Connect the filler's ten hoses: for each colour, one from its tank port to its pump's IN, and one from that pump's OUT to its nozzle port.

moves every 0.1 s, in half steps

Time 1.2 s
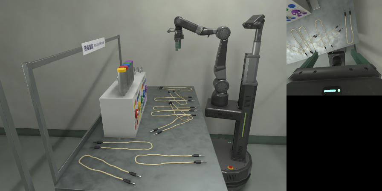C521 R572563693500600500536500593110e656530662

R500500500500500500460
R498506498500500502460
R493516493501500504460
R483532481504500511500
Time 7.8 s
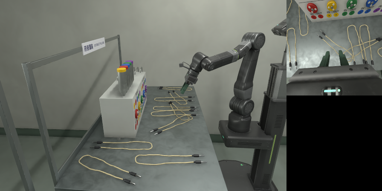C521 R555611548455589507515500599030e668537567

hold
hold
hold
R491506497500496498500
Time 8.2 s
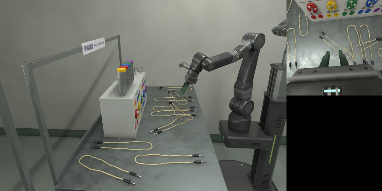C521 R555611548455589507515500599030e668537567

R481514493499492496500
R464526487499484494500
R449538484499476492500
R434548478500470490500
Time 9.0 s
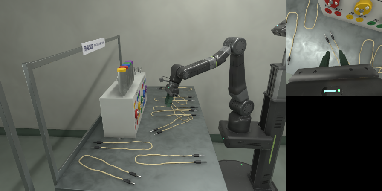C521 R528630539470595492474500596030e635541555

R425556475504466487500
R428562477504468489500
R434568480503470491500
R453572485503478493500
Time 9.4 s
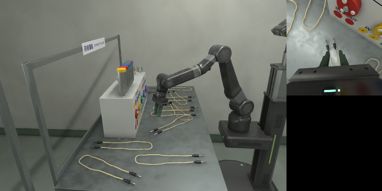C521 R513645534481598489452500588030e611551549

R472572492504486497500
R489554496
R500532498500498500500
R504514501
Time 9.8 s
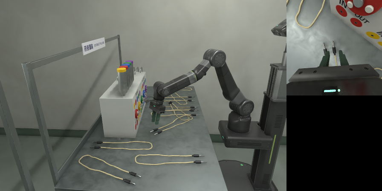C521 R510656533483598490448500585030e603556547

hold
hold
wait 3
R502496502
hold
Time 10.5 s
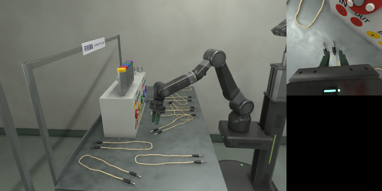C521 R510656533483598490448500585030e603557547

hold
R502498502
hold
R502498502498500502500
R502504502495500509500
R504510501490500516500
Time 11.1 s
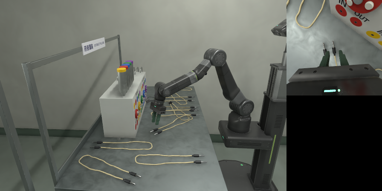C521 R510656533480597488448500585030e604556547

R506520499482498527500
R506528501475496538500
R505534503477498536500
R505540503482498529500
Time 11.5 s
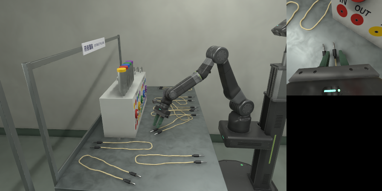C521 R511664533456585472446500584030e608553551

R502534502491498518500
R502524502
R502512500
hold
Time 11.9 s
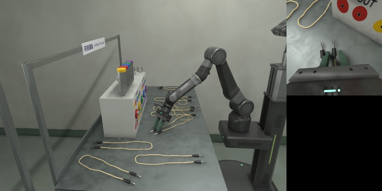C521 R511669534452582469446499584030e606554551

hold
R502498502498500500470
hold
hold
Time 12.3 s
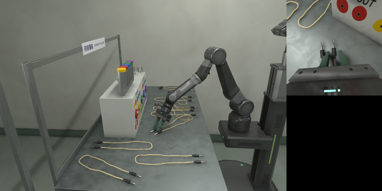C521 R511669534452582469446500584030e605554552

R502498500
hold
hold
R502496502
R502484500
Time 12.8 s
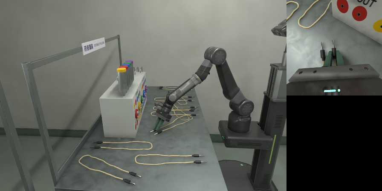C521 R511669534452582469446500584013e606554552

R502468502
R505440503500502500500
R509416509500504500500
R524408527500514500500
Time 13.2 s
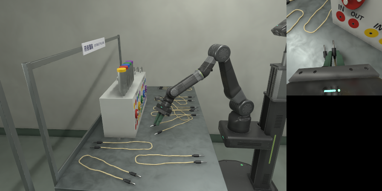C521 R512656534451582469447500585013e613549553

R542414548500524500500
R555438566500532500500
R559464580502538500500
R548484590502542500500
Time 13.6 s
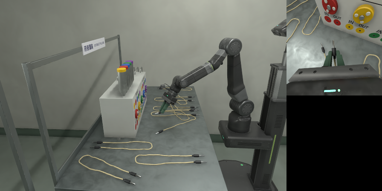C521 R523642548446582482468500595013e631542558

R531498596500542500500
R505512598500542500500
R481522598502542500500
R453536586502536500500
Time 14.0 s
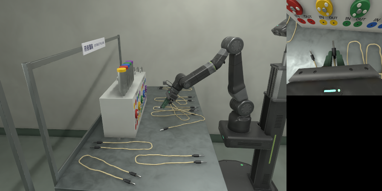C521 R525644570443582500500500600013e632541561

R430546569500526500500
R418548547500516500500
R421546526
R443534511
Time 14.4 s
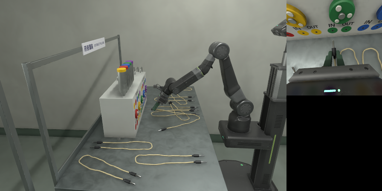C521 R510653580444582507513500599013e612549563

R466520505500500502500
R486506502
hold
hold
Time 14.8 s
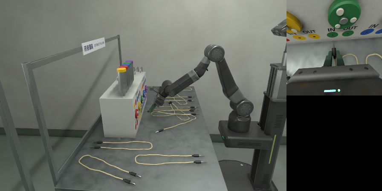C521 R503657581443582507513500599013e608552563

hold
hold
hold
R502500498
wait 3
R490492503
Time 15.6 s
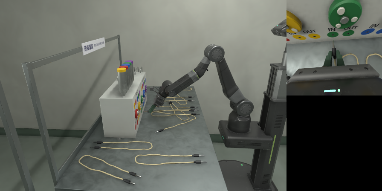C521 R503657581443582507513500599013e608552563

R479486505
R474490504
R474494504
R473496506
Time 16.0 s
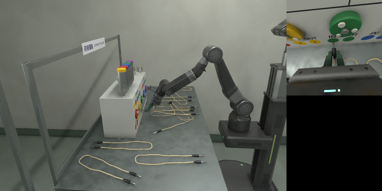C521 R499656582443582507513500599013e605554563

R468498505500502502500
R466496505501502506500
R462496506502500510500
R455496507501500508500
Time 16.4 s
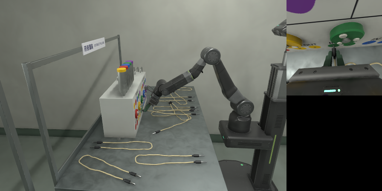C521 R493656582443582508513500599013e601556563

R451496510
R463496508502500510500
R465496507503500518500
R465496507502500514500
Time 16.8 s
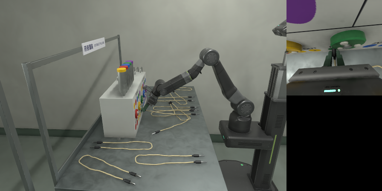C521 R491656583443582508514500599013e599558563

R471498507501500506500
R488498504500500502500
R506498501500500502500
R508498501
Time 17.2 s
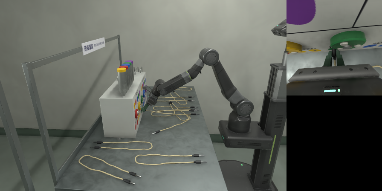C521 R491656583444582507514500599013e600557563

R508498501
hold
hold
R508498501500500500517
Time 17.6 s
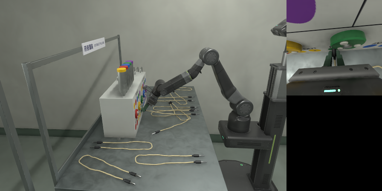C521 R491656583443582507513500599013e600557563

hold
hold
hold
hold
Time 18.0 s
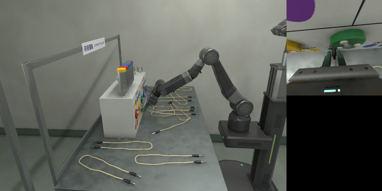C521 R492656583443582507513500599030e601556563

R504496501
R506494501
R514488498
R532474495
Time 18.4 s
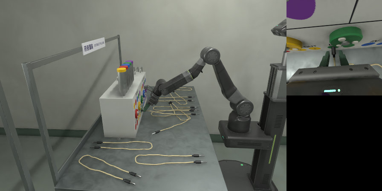C521 R493655583443582507513500599030e602555563

R553460492
R570446483500498498500
R581442471501494496500
R582452455501488492500
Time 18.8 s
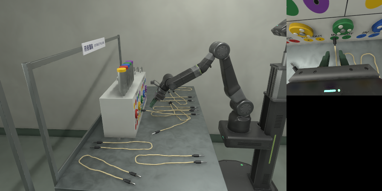C521 R508644579444583507511500599030e618547562

R575466438498482488500
R561484424500476484500
R547496414501472482500
R530506406501470480500
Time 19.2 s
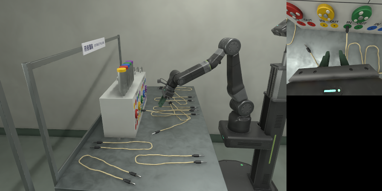C521 R521640563453588498494499600030e629542559

R516508405501468480500
R498510405503466479500
R480510408503466479500
R467514414505468481500
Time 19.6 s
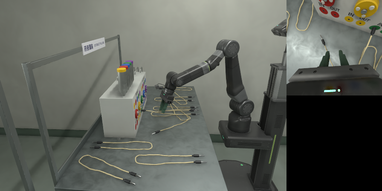C521 R521642542469594490470500595030e622545553

R461520417505470483500
R465534430506474485500
R475552453504482489500
R486554476501490496500
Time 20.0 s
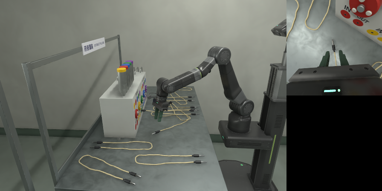C521 R514650527482598490452500588030e608554545

R497540492
R502522500
hold
R502500502
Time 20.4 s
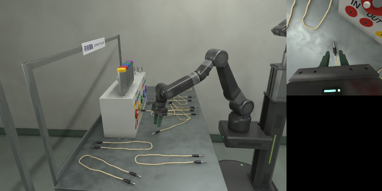C521 R513656525482598490451500587030e605556544

hold
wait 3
R503498504
hold
hold
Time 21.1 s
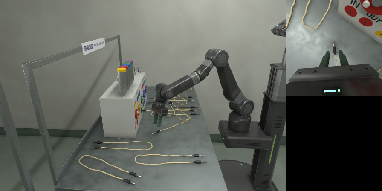C521 R513656526482598490451500587030e605556544

hold
R502502502495498507500
R502510502490498516500
R505520503484496529500
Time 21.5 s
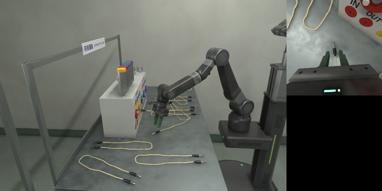C521 R513657526477596486450500586030e607555545

R507528503477496538500
R507534505477496538500
R505538505482498529500
R503534506491500518500
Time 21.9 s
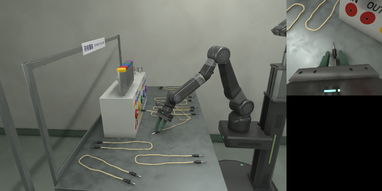C521 R514666527452583471448500585030e609552548

R503524504497500507500
R502512500
hold
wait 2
R502498502500500500470
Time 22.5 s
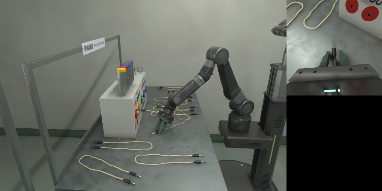C521 R514669527451582470448500585030e608553548

hold
hold
R502498500
hold
hold
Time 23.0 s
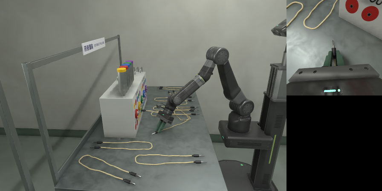C521 R514669527451582470448500585013e608553548

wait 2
R502490502
R502478502
R502454502
R503424504
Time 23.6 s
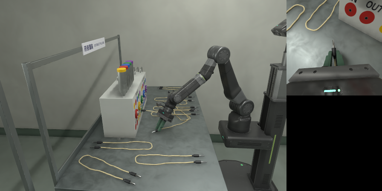C521 R514664527451582470448500585013e611552549

R504402514500508500500
R505394532500520500500
R508400549500530500500
R510416565500540500500
